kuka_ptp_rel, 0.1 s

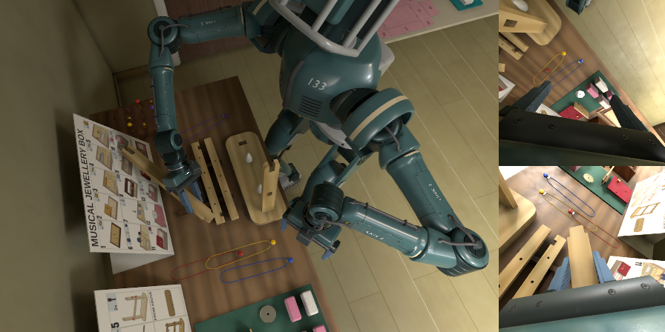R joints 91 24 -113 88 117 -28 103, 505 38 108, 11 67 -74, 81 37 45, 39. L joints 66 81 -49 134 92 -103 71, 329 325 244, 13 5 -99, -35 94 0, 110. Torso joints 366. Base. Camera 547 435 1097, -23 -38 -90, -84 54 -2

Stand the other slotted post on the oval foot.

R: PTP_REL {A1 0.12, A2 0.13, A3 -0.08, A4 0.27, A5 -0.10, A6 0.13, A7 0.13}
R: GRIP(29.4)
L: PTP_REL {A1 0.08, A2 0.02, A3 0.07, A4 0.19, A5 0.09, A6 -0.08, A7 0.18}
SET_base({forward -1.6, left -0.9, turn_left 0.02})
